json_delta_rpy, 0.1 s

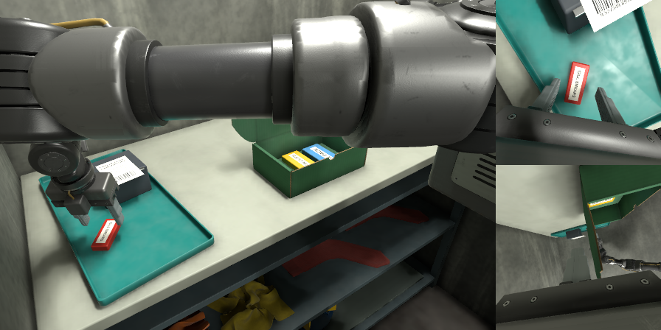R 659 -139 181, -2 90 -43, -100 -2 1, 0. L 555 564 58, 22 -13 -97, -52 -85 0, 62. Base. Camera -79 560 523, 74 -40 -54, -50 -86 -4

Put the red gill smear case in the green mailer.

{"left": {"position": {"x": 0.1, "y": 0.0, "z": -6.0}, "grip": 0.45}}
